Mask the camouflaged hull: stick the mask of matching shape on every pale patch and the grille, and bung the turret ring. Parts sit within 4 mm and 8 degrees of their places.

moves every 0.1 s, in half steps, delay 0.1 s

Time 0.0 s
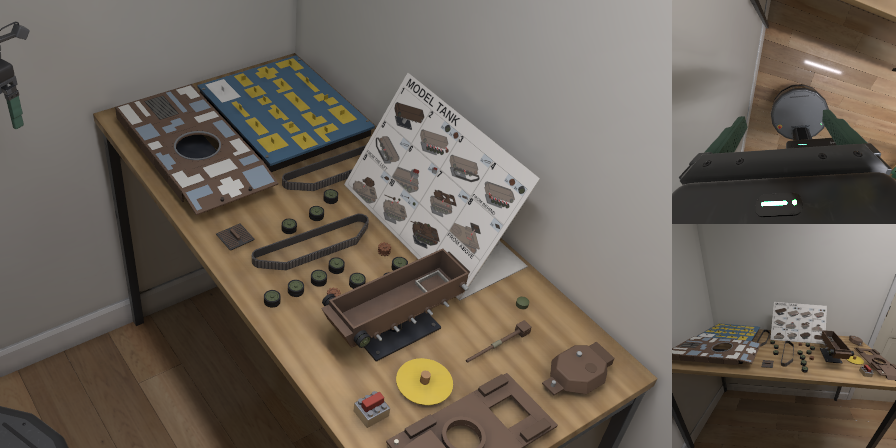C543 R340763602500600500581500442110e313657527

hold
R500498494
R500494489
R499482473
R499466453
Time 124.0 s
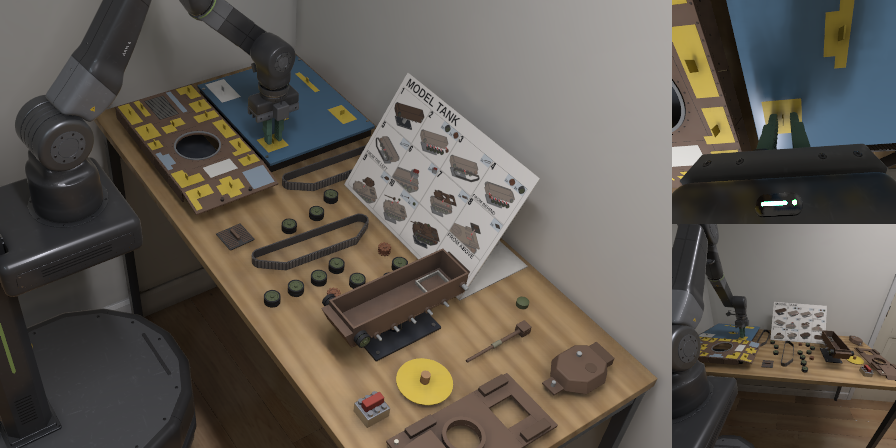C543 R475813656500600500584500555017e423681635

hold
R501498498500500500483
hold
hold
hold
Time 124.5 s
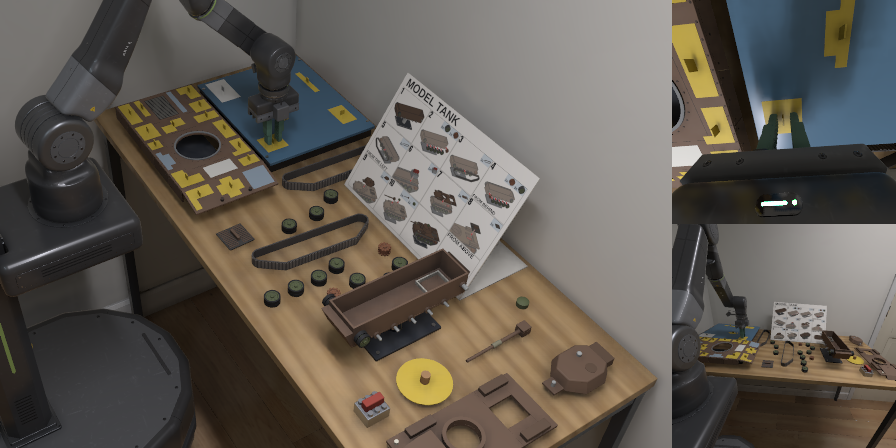C543 R475813656500600500584500555017e423681635

hold
hold
hold
R496490498
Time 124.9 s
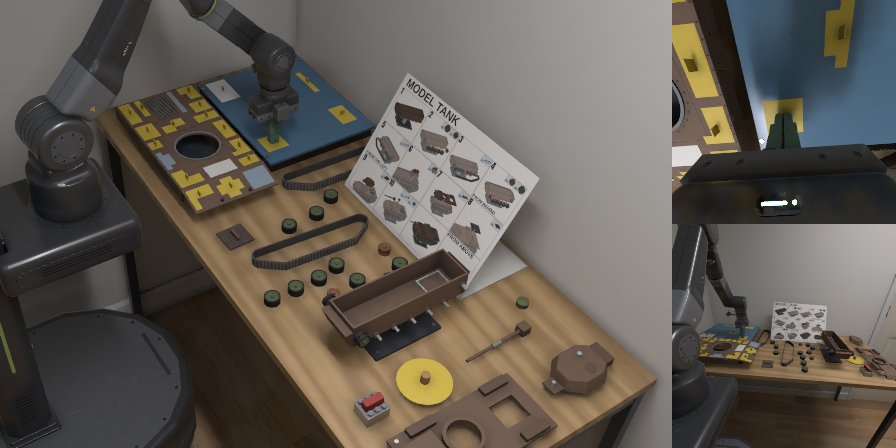C543 R475813656500600500584500555001e423681635

R497478496
R497462492
R495448487502500501500
R493446468505500503500
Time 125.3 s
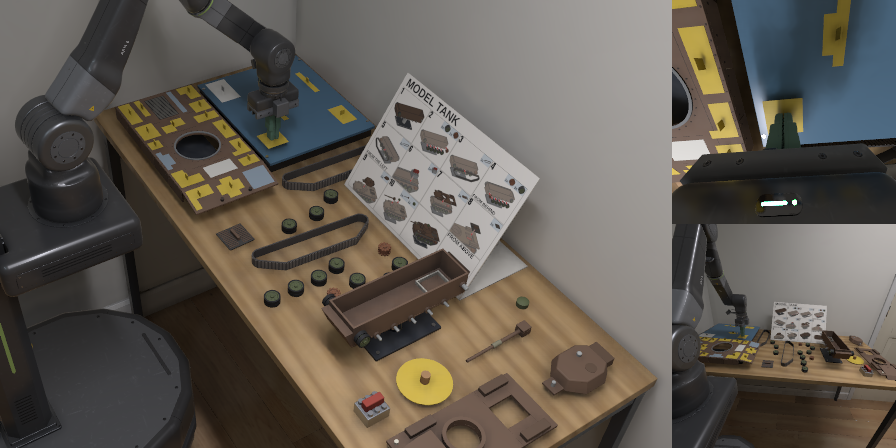C543 R475809656500600500584500555001e421678633

R489458439508500506500
R486474413512500508500
R484488399514500509500
R482500396514500509500
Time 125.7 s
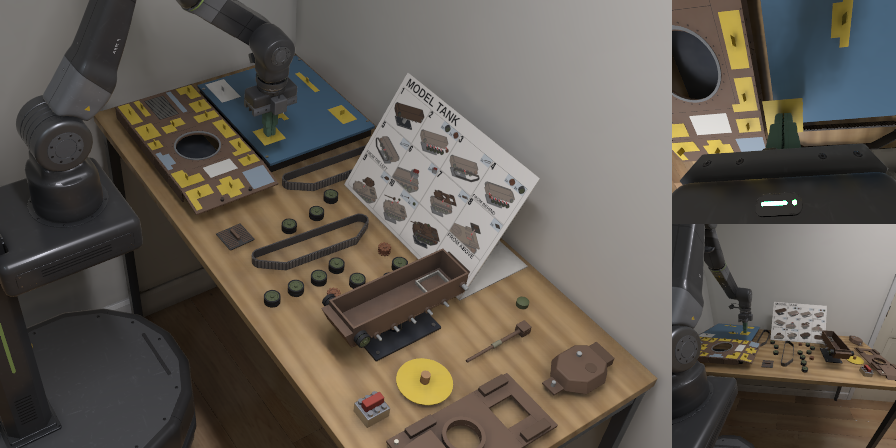C543 R473800644496600506584500555001e417672622

R481506397514500509500
R485512417510500507500
R490516442506500505500
R492522470
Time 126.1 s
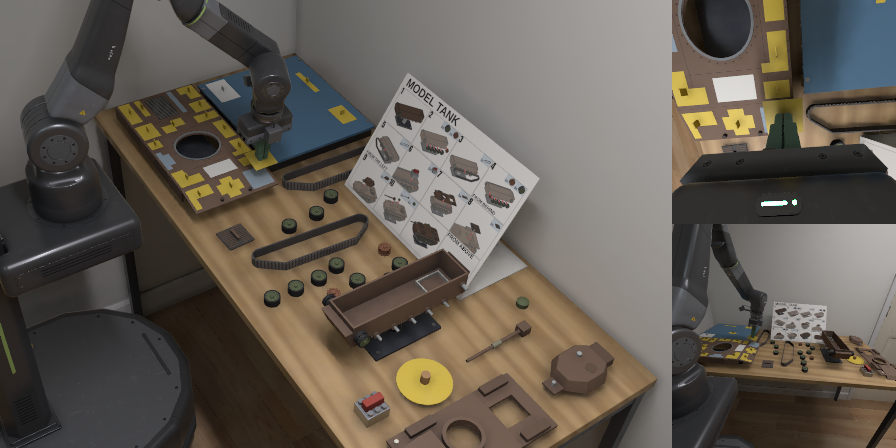C543 R470801623490598516584499555001e419670610

R494522488
R497518496500500500500
R500512500
R500506500
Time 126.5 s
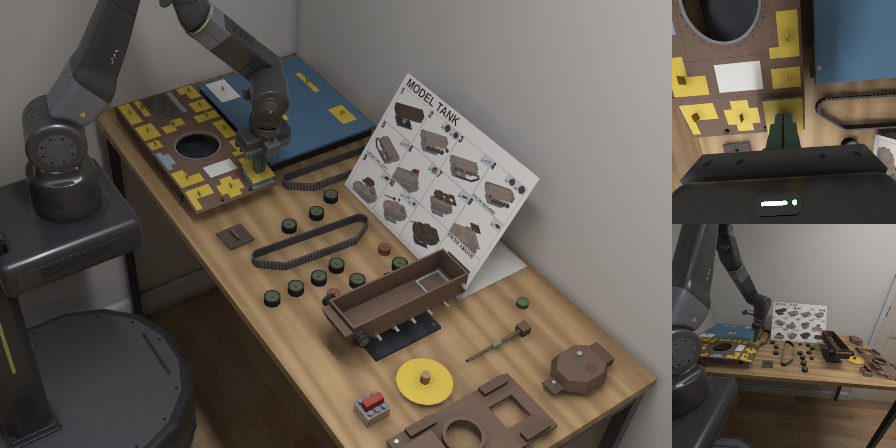C543 R469806619489598517584500555001e423671608

hold
R497500501
hold
hold
R497502501
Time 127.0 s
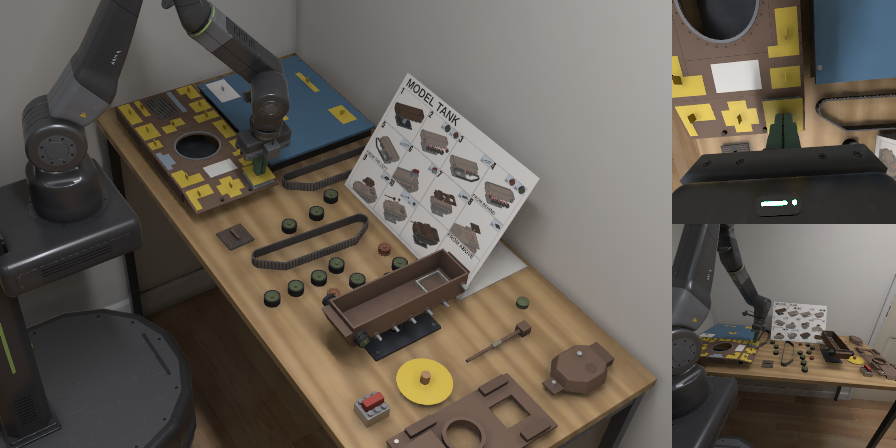C543 R469807619489598517584500555001e424672609

R497508501
R496514503
R496514503
R496512503
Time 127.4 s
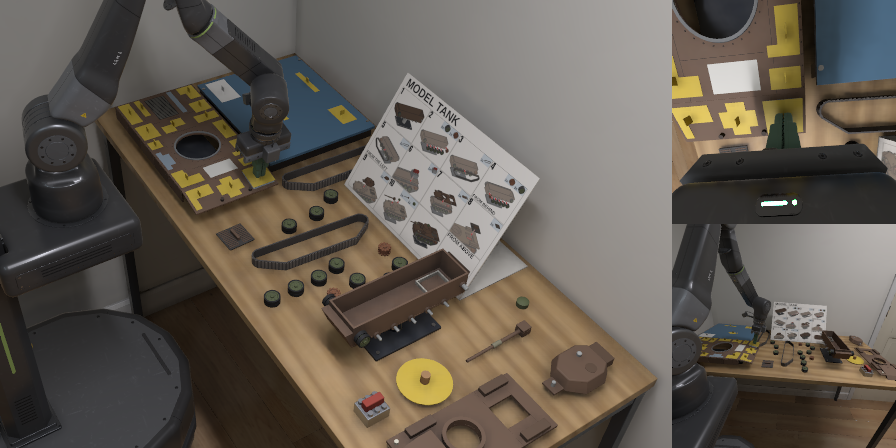C543 R469809620489598517584500555001e425673609

R497508501
R497504501
hold
hold
R498500499
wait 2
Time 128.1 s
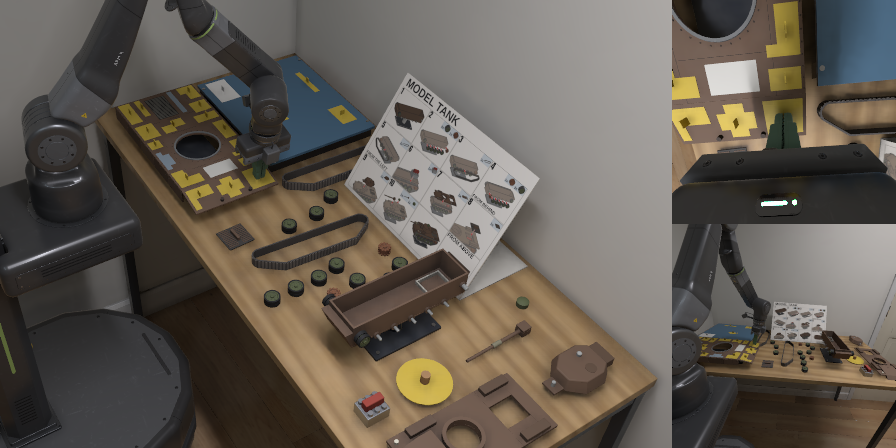C543 R469810620489598517584500555001e426674610

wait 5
R498498499500500500516
R498500499
R497502501
hold
hold
hold
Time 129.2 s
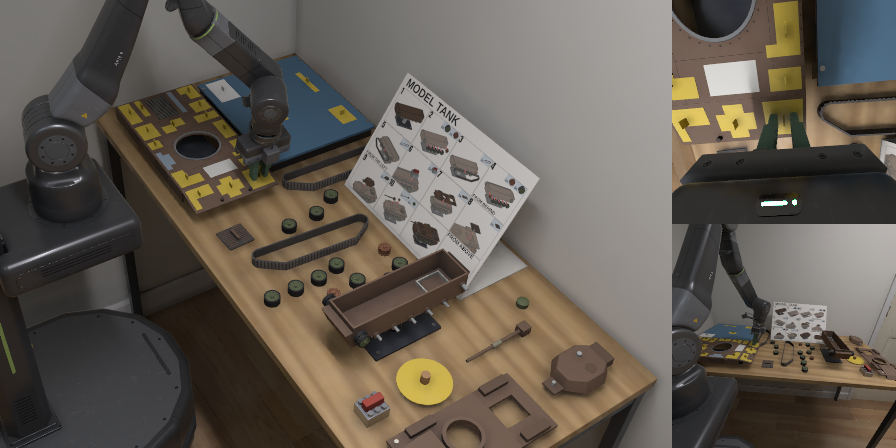C543 R469810620489598517584500555017e426674610

hold
R498492499
R498484499
R503472504500502500500
R506464512500506500500
R518464531498520499500
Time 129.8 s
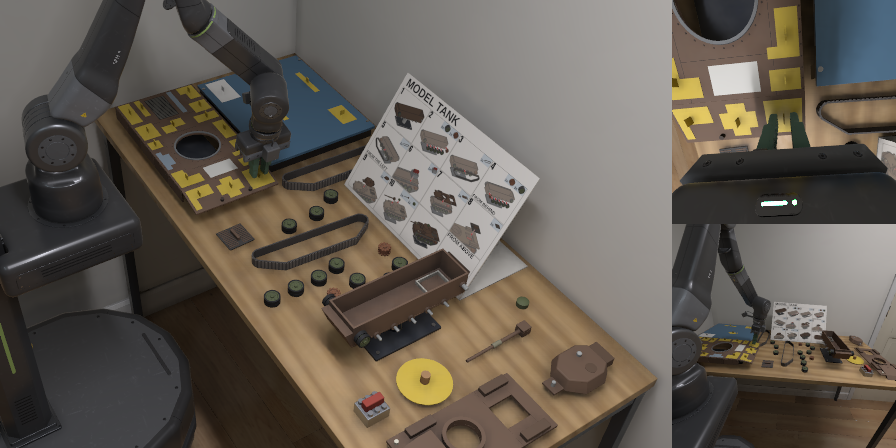C543 R469806621489598517584500554017e423671609

R535472552495536497500
R551484574493548497500
R560494587493558497500
R566498594492562498500
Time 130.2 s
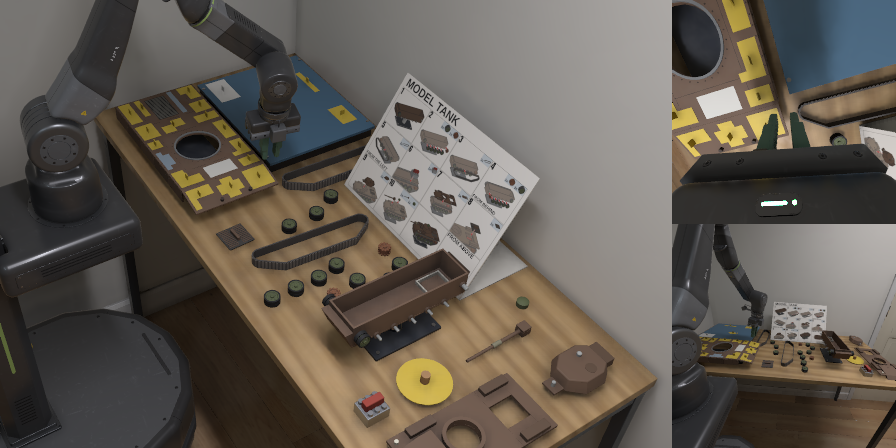C543 R476802631494599516594500533017e422672613

R565498596494564499500
R565500596494564499500
R566500594493564501500
R566498594492564503500
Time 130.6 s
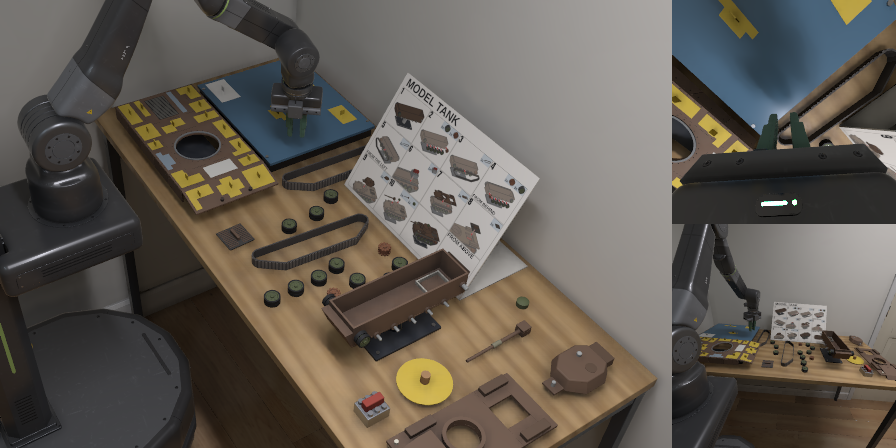C543 R493802654501599510598500482017e428681628

R566498594492564503500
R566500594493564501500
R564502593495564502500
R558508583496558505500
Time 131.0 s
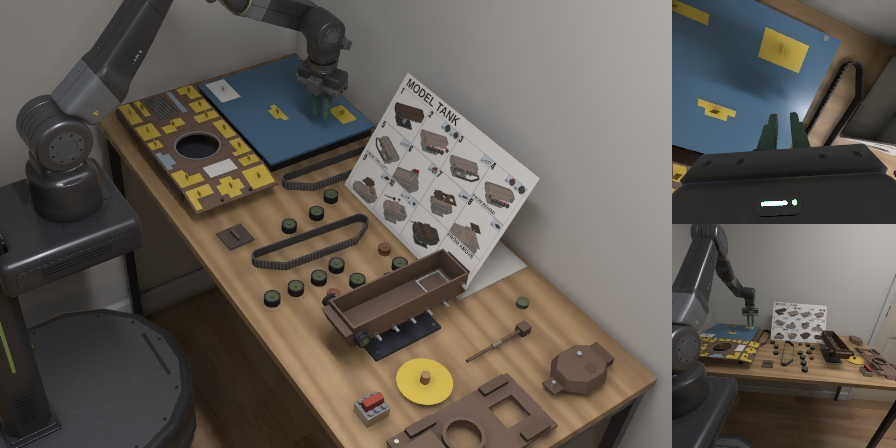C543 R507802674502600503579500439017e436695641

R550518571497548505500
R535526548499534502500
R516530526500518500500
R505530509
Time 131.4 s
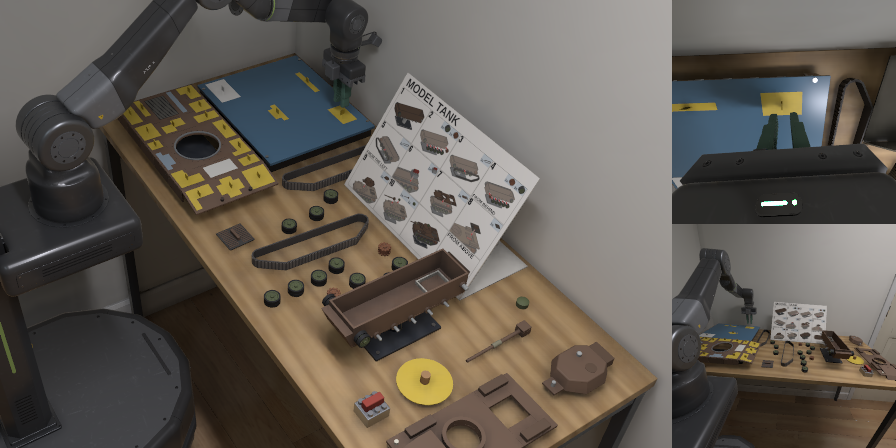C543 R516806687500600500556500417017e442709649

R502532501501502498500
R501526498
R499518497500500500500
R498508499
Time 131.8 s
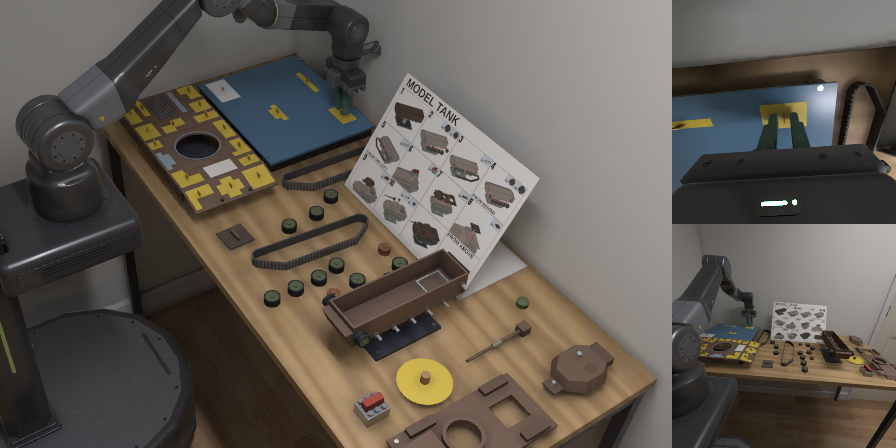C543 R517812688500600500555500416017e443711650

R498502499
hold
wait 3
R497498496
hold
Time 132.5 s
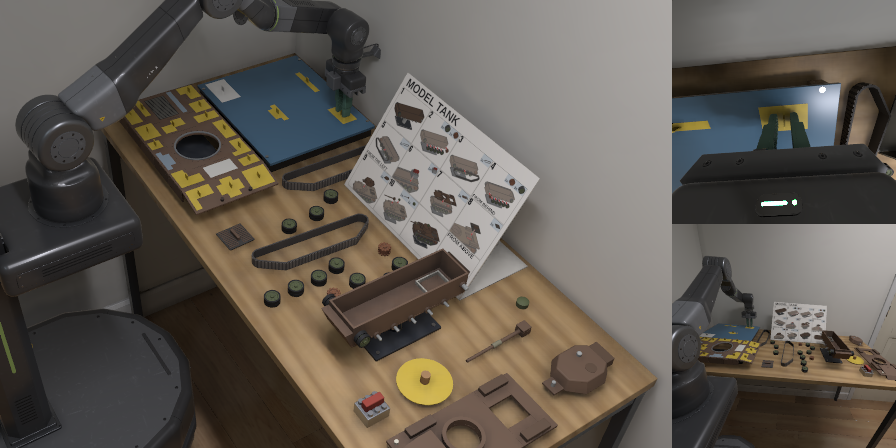C543 R517813688500600500555500417017e444712650

hold
hold
R498498499500500500483
hold
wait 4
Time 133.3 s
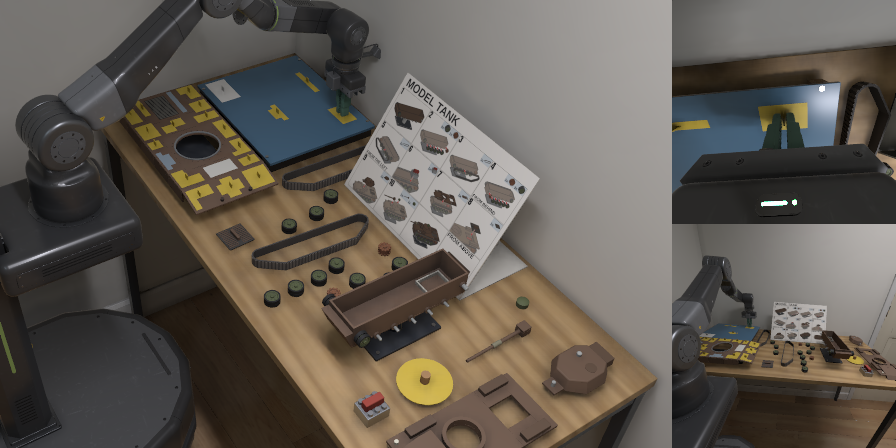C543 R517813688500600500555500417001e444712650

R499494497
R499482497
R497466496
R492452494500504500500
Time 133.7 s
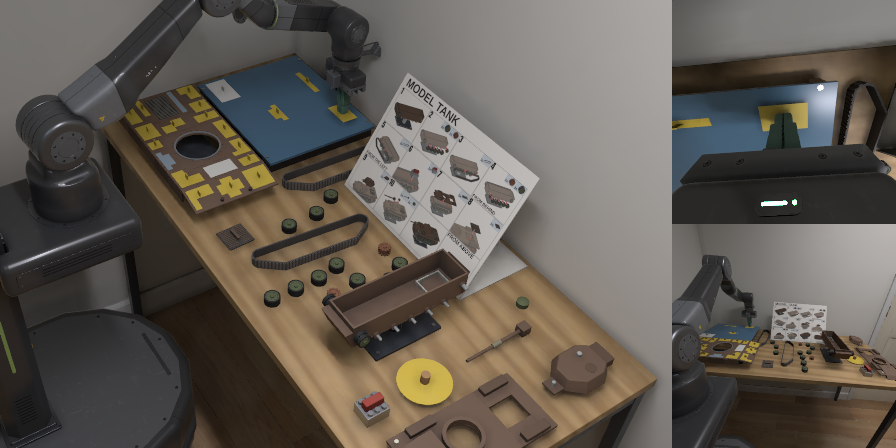C543 R517811688500600500555500417001e443711650

R480446481500512500500
R458452462500526500500
R437464443500540500500
R419480428500552500500
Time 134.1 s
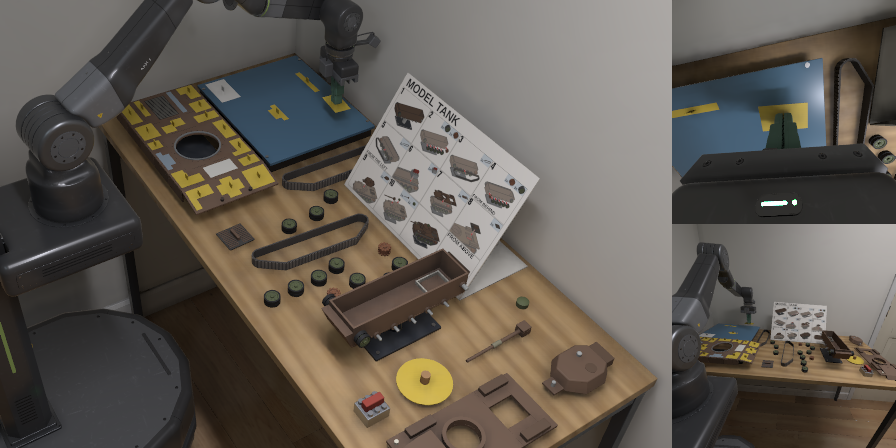C543 R509800680500600500539500408001e436697644

R410494419500558500500
R408498415500558500500
R408498415500558500500
R408498415500560500500
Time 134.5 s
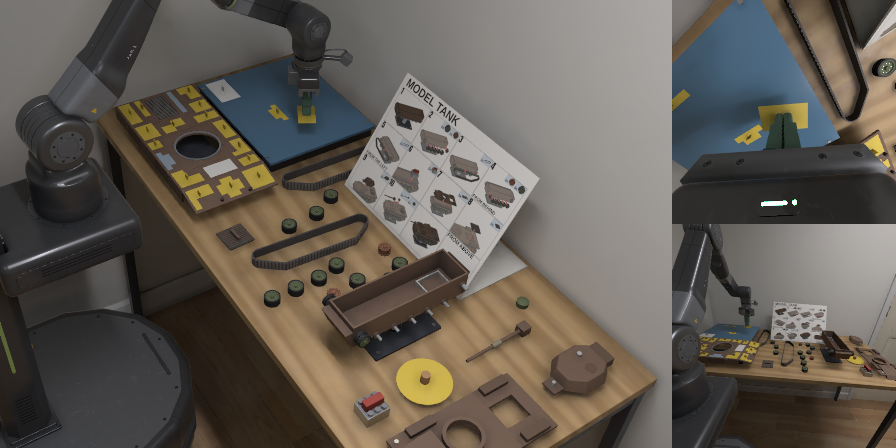C543 R492800665500600500503500400001e428684636

R408500415499560502500
R407500417499558502500
R407498417499558502500
R406498415500560500500
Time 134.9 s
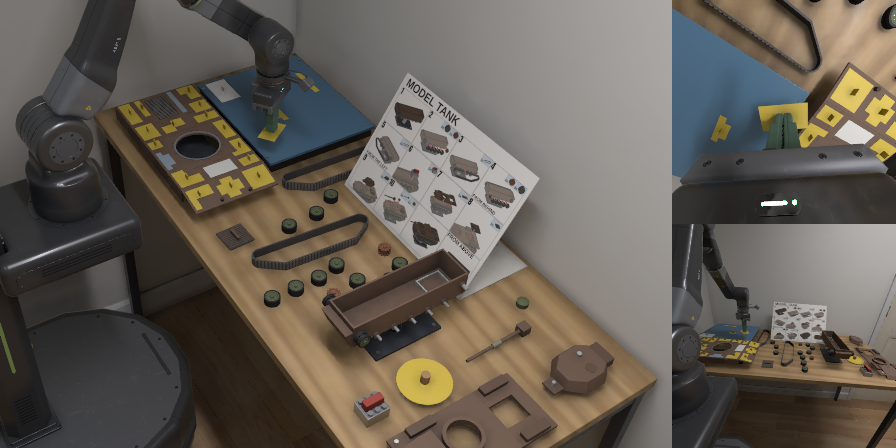C543 R470800645500600500455500411001e414671623

R408500415500560500500
R412502420499556502500
R422506431499548502500
R444512451500536500500
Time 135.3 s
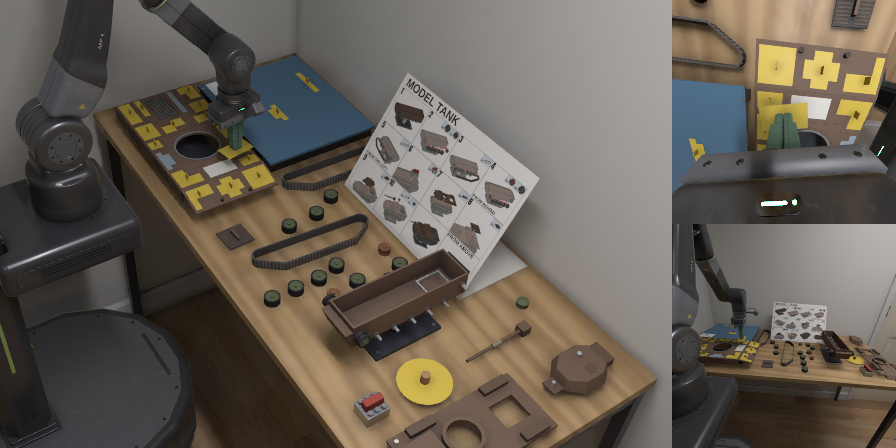C543 R453800630500600500425500433001e405665616

R465514467500522500500
R484516483499510502500
R495514496
R500512500
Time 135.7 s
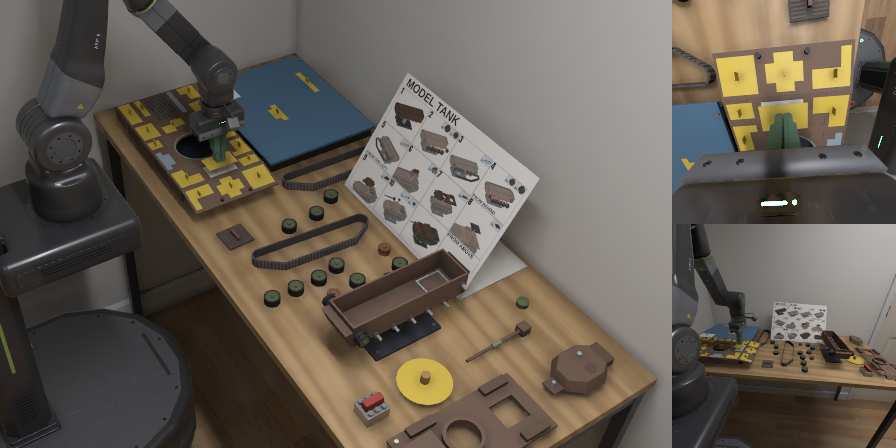C543 R447804624500600500417500445001e404664614

R499508502
hold
hold
hold
R501506498
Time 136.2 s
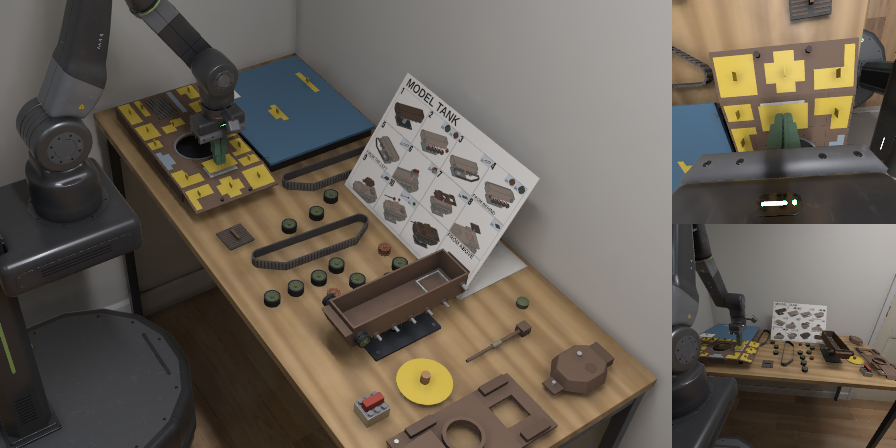C543 R447805624500600500417500445001e405664615

R501512498502500501500
R500516500
R500514500
R497510501
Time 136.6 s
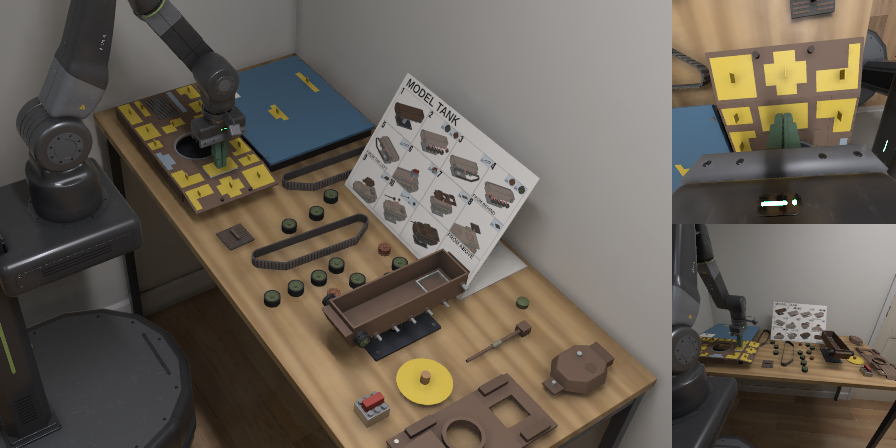C543 R447808624499600501417500445001e407666616

R498506499
hold
hold
R500500500
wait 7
R498500499500500500516
hold
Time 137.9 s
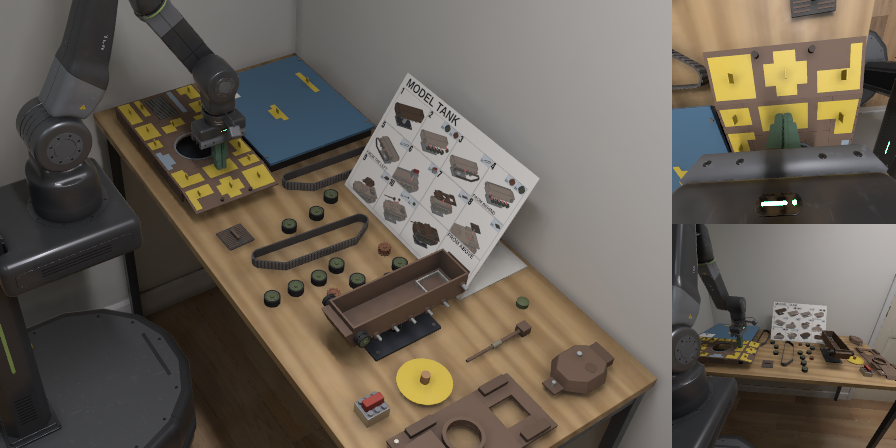C543 R447808624499600501417500445001e408666617

R500502500
hold
hold
R498500499
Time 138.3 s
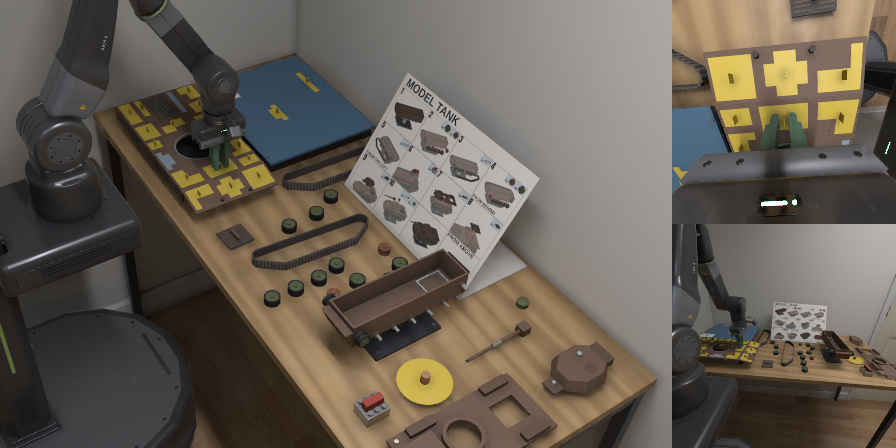C543 R447809624499600501417500445017e409666617

R498498499
R498492499
R499482502
R501474507
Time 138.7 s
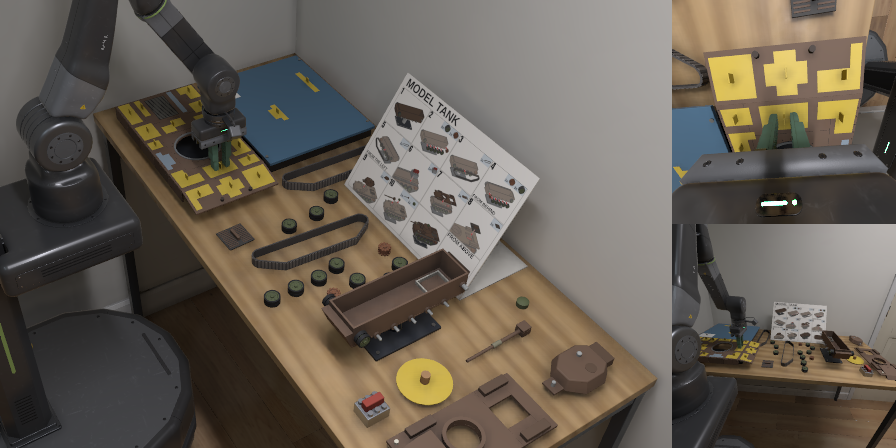C543 R447808624499600501417500445017e408666617

R507470517
R518474540
R530480566
R540490588
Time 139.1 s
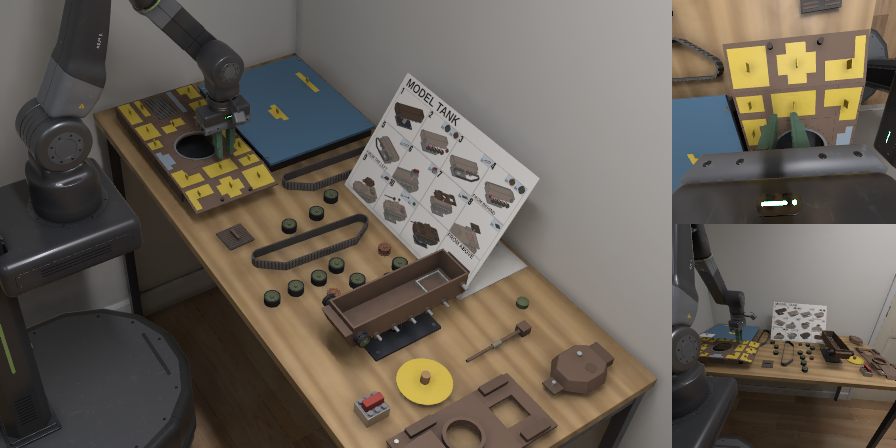C543 R450802631499600501417500445017e404664616

R546496598
R547500600
R547500600
R546500602501500498500
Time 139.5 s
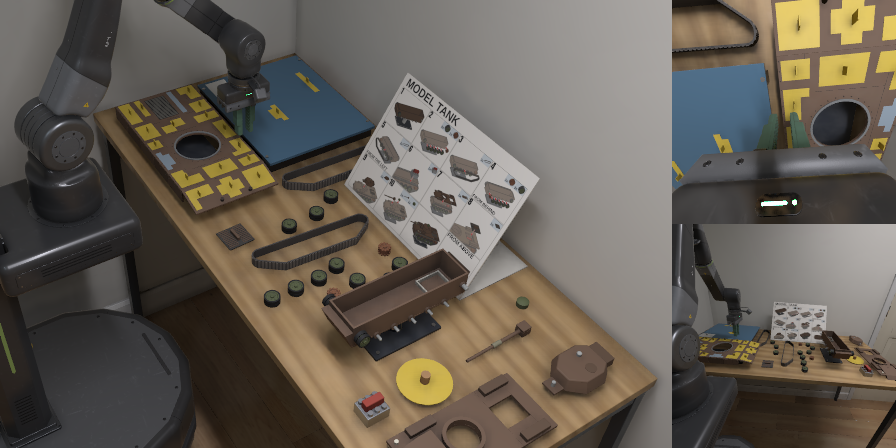C543 R460801652499600500417499445017e408669625

R546500602
R547500600
R547504596
R540512584
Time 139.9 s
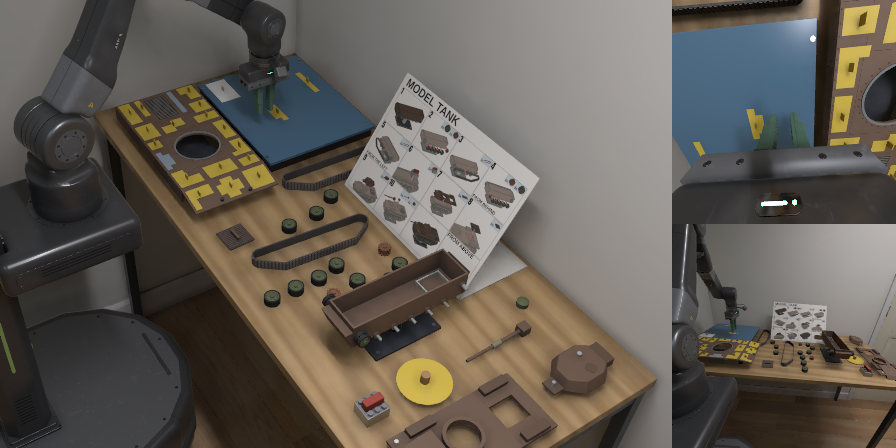C543 R472802676500600500417500445017e416679640

R530520568
R518528540
R509532518
R502532505
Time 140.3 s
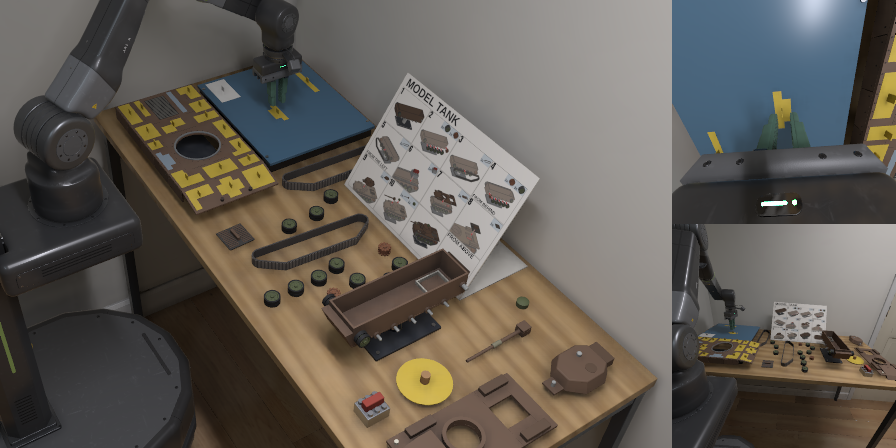C543 R476807686500600500417500445017e419685646

R500530500
R499524497
R499514497
hold
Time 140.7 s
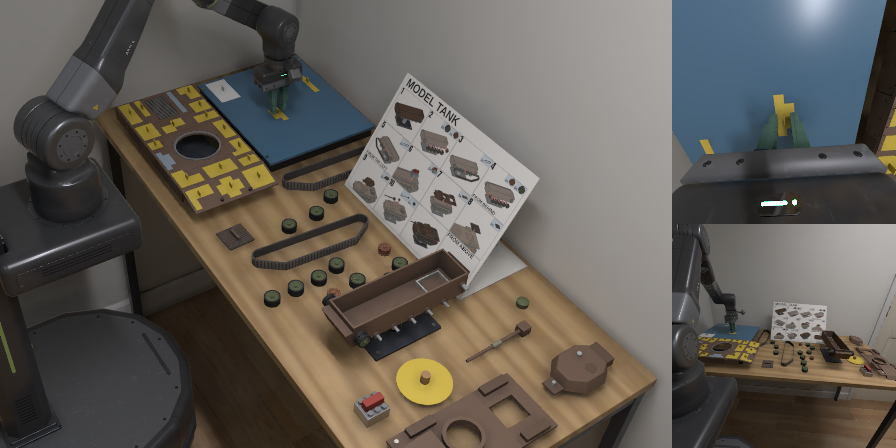C543 R477813686500600500417500445017e422689649

hold
R498498499498500499483
hold
R498500499500500500500
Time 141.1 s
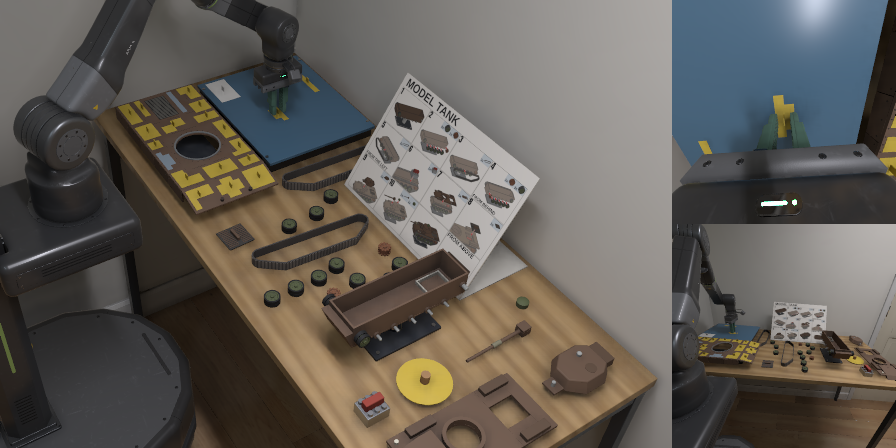C543 R476813686500600500417500445017e422689649

hold
hold
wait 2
R499490497
R499476497
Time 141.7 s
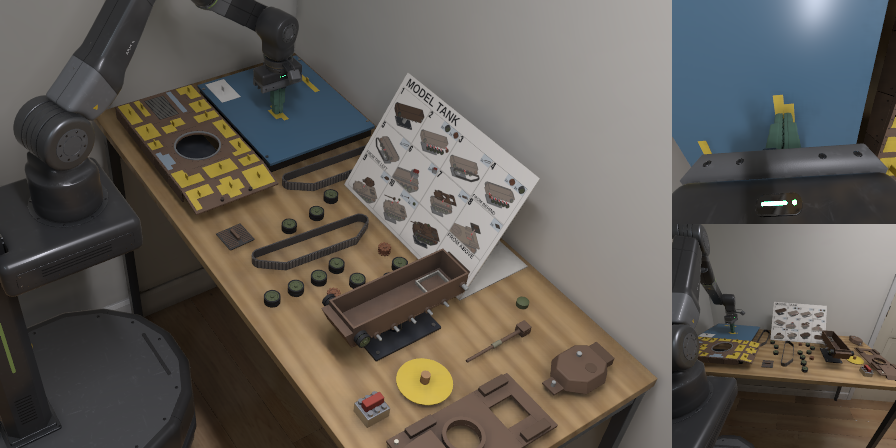C543 R476813687500600500417500445001e422689649

R495460496500496500500
R493448492500490500500
R479448479500470500500
R462456464500444500500
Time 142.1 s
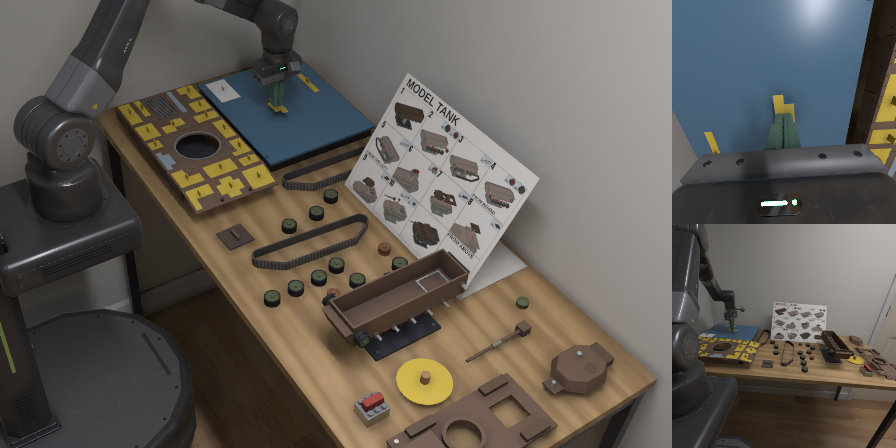C543 R475805685500600500420500440001e417683645

R445472449500422500500
R436488440500406500500
R432498434500398500500
R430500433500396500500
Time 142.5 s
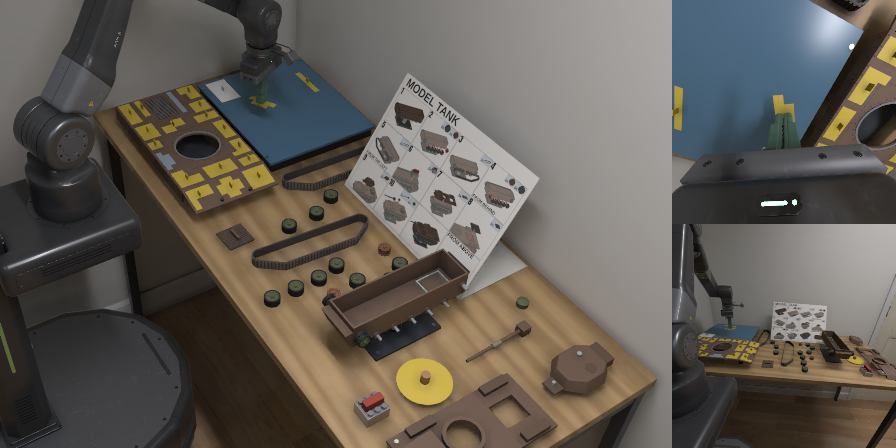C543 R465800676500600500460500409001e411676638

R428498432499396502500
R428498432499396502500
R430498433500396500500
R430498433500394500500
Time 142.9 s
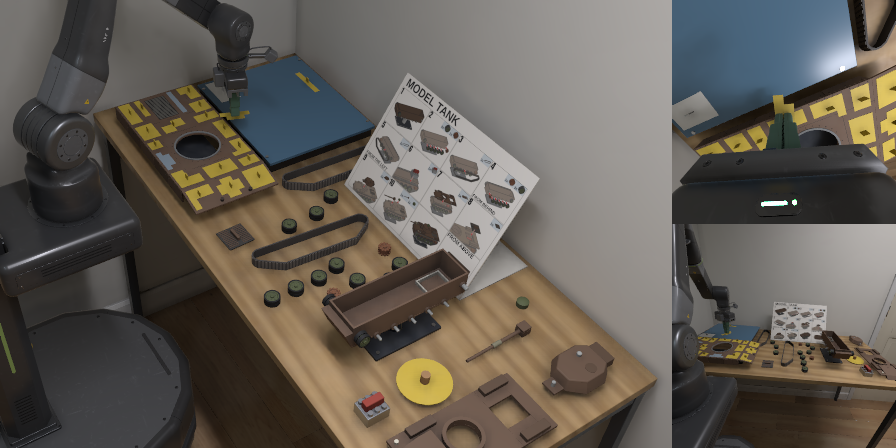C543 R450800662500600500535500406001e403669630

R430498433500394500500
R430500433500396500500
R430500433498396499500
R430500433498396499500
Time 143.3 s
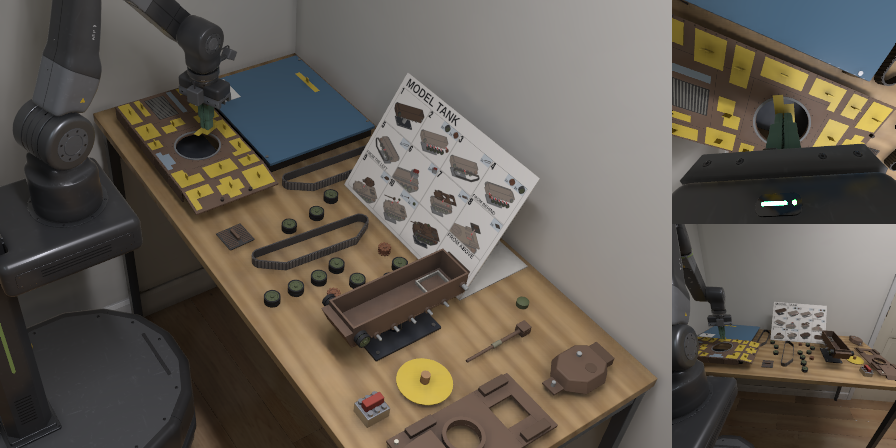C543 R436800648500600501590500457001e394663621

R431500436499398502500
R435504437499402502500
R448508451500422500500
R466512466500446500500
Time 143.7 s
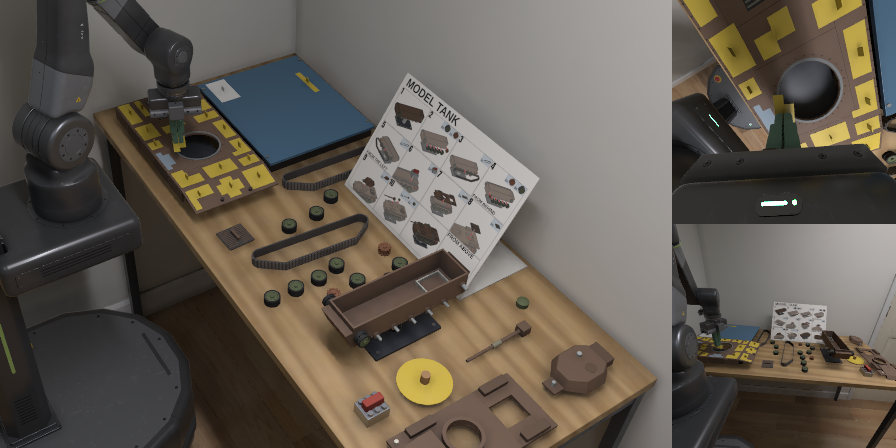C543 R421800634500600500595500531001e385659612

R480516481499470502500
R493516492499488502500
R498514499500496500500
R500510500
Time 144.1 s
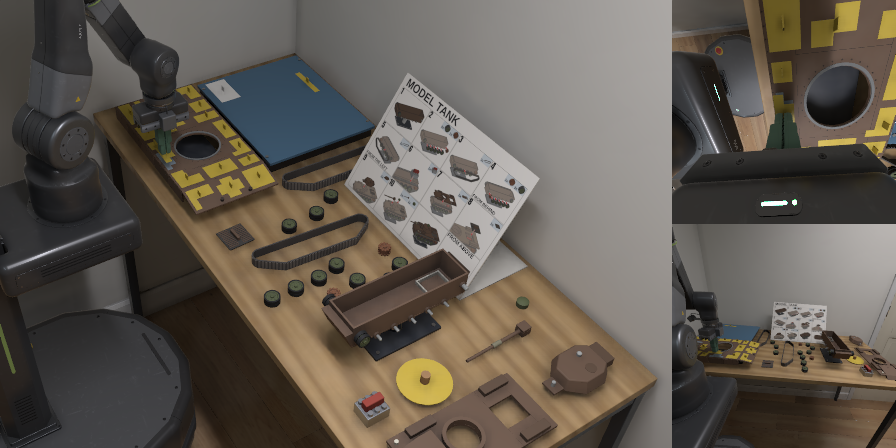C543 R416804629500600500583500555001e386659614

hold
hold
hold
hold
hold
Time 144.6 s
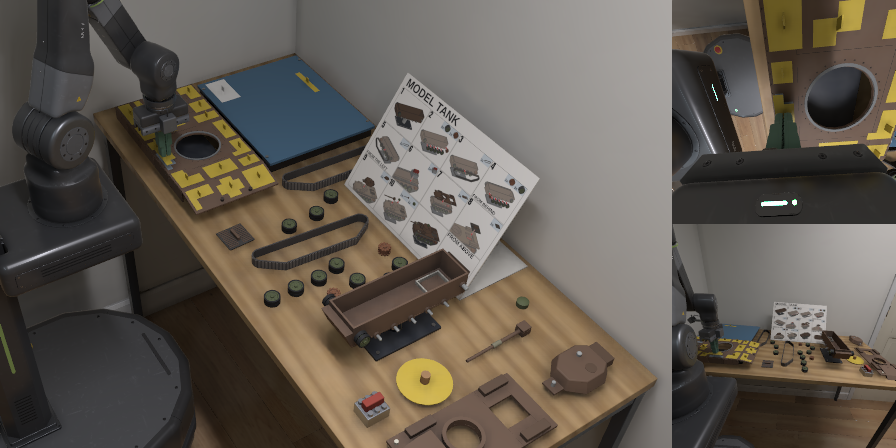C543 R416805629500600500583500555001e386660615

R500502500
hold
hold
R500500500
R503506499
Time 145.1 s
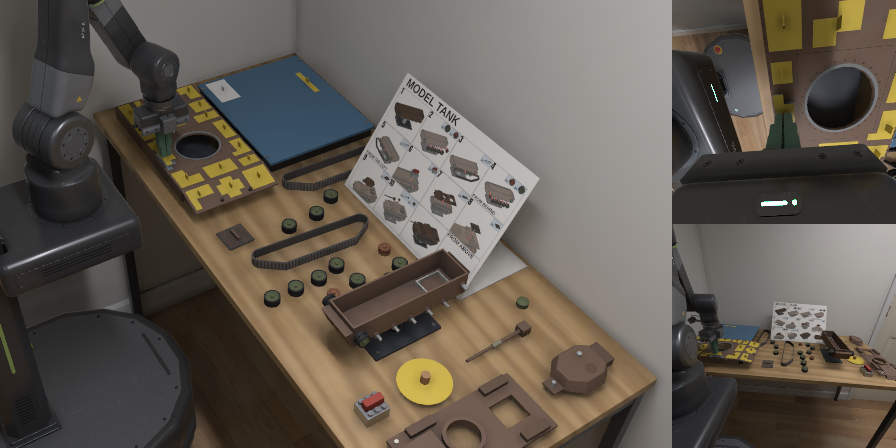C543 R416805629500600500583500555001e387660615

R503512499502500501500
R501516498
R501514498502500501500
R500512500
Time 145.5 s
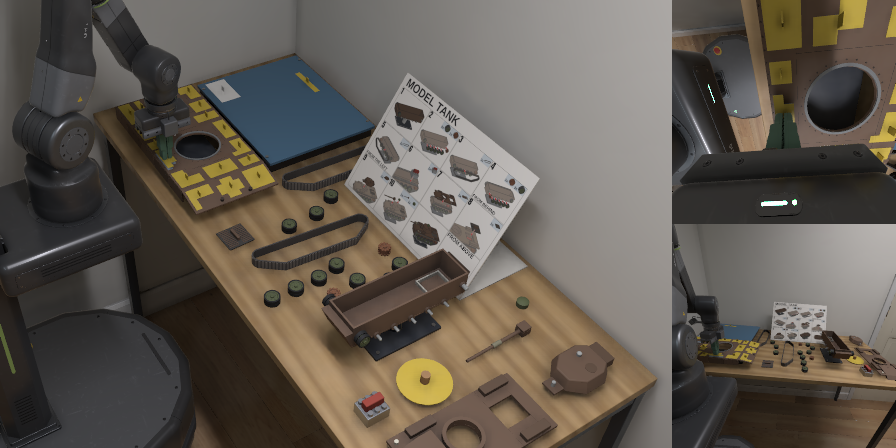C543 R416808629499600501583500555001e390661619

R498508499
hold
hold
R500500500
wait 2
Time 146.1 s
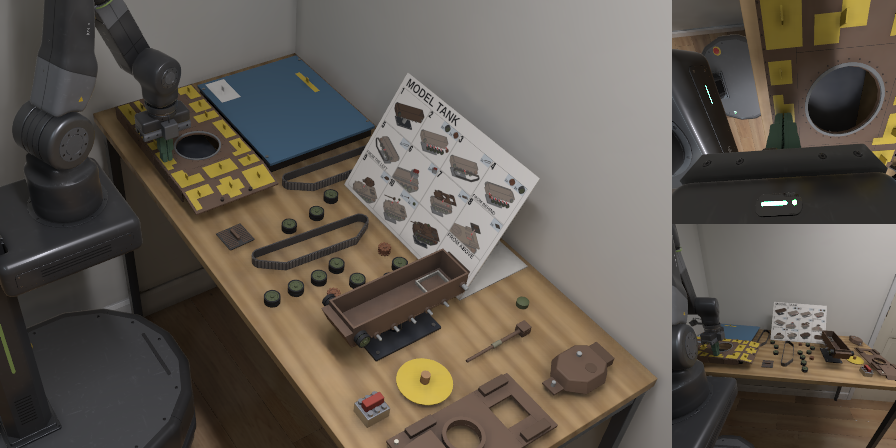C543 R416808629499600501583500555001e390662619

hold
R500500500500500500516
R498502499
hold
R498504499
hold
